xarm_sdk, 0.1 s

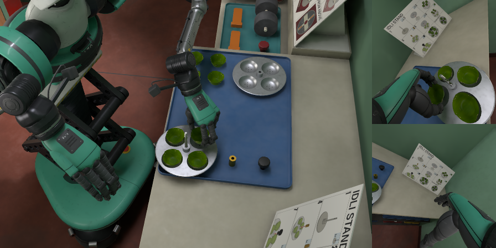R 447 -395 319, 0 0 -100, 99 -10 0, 96, tips 15 -12 123, 21 106 124, 4 106 125, -13 107 122, -28 104 102. L 528 -45 72, 0 0 -100, -89 45 0, 51, tips 15 -13 125, 24 -78 126, 6 -80 125, -10 -40 64, -21 -39 58. Base. Camera 827 -714 1073, -28 54 -79, 90 44 -1
right.set_servo_cartesian([447.1, -394.7, 318.8, -179.8, -0.1, 84.2])
right.set_gripper_position(850)
right.move_thumb(15.0, -12.0, 123.1)
right.move_index(21.1, 105.7, 124.2)
right.move_middle(4.0, 106.3, 125.3)
right.move_ring(-12.5, 106.7, 121.6)
right.move_little(-28.1, 104.4, 102.2)
left.set_servo_cartesian([528.3, -45.4, 71.7, 179.9, -0.3, -116.6])
left.set_gripper_position(449)
left.move_thumb(14.7, -13.4, 124.5)
left.move_index(24.1, -78.2, 125.9)
left.move_middle(6.3, -80.0, 125.3)
left.move_ring(-10.3, -40.5, 64.1)
left.move_little(-21.4, -39.3, 58.3)
base.move(0.0, 0.0, 0.0)

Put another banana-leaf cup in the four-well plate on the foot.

right.set_servo_cartesian([447.2, -394.5, 318.7, -179.8, 0.0, 84.2])
left.set_servo_cartesian([529.0, -43.3, 59.3, 179.9, -0.3, -116.6])
left.set_gripper_position(435)
left.move_thumb(14.7, -14.5, 124.2)
left.move_index(24.1, -78.3, 125.4)
left.move_middle(6.4, -79.3, 125.2)
left.move_ring(-10.4, -40.6, 63.9)
left.move_little(-21.1, -39.3, 58.2)
base.move(-0.1, 0.0, 0.0)
